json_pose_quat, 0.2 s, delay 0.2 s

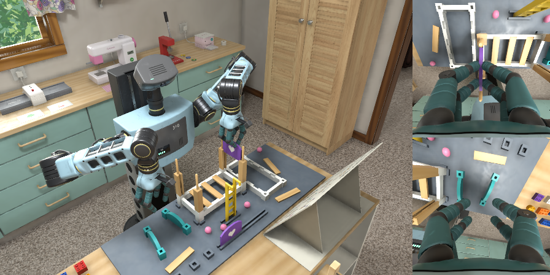R 411 -263 200, 0 0 -100, 26 -96 0, 36, tips 19 -26 131, 19 27 131, -19 26 131, -19 -26 131. L 386 106 230, 0 4 -100, -1 -100 -4, 0, tips 19 7 130, 19 -9 131, -19 -9 131, -19 7 130. Base. Camera 1069 -591 923, -63 53 -57, 66 75 -4
{"right": {"position": [0.411, -0.263, 0.200], "rotation": [0.002, 0.991, 0.133, 0.000], "gripper": 0.036, "thumb": [0.019, -0.026, 0.131], "index": [0.019, 0.027, 0.131], "middle": [-0.019, 0.026, 0.131], "ring": [-0.019, -0.026, 0.131]}, "left": {"position": [0.386, 0.106, 0.230], "rotation": [0.019, -1.000, 0.005, 0.000], "gripper": 0.000, "thumb": [0.019, 0.007, 0.130], "index": [0.019, -0.009, 0.131], "middle": [-0.019, -0.009, 0.131], "ring": [-0.019, 0.007, 0.130]}, "base": [0.000, 0.000, 0.000]}

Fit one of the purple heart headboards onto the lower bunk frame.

{"right": {"index": [0.019, 0.026, 0.131], "middle": [-0.019, 0.025, 0.131], "ring": [-0.019, -0.025, 0.131]}, "left": {"position": [0.387, 0.106, 0.212], "rotation": [0.020, -1.000, 0.005, 0.000], "thumb": [0.019, -0.012, 0.119], "index": [0.019, 0.022, 0.111], "middle": [-0.019, 0.020, 0.113], "ring": [-0.019, -0.020, 0.114]}}
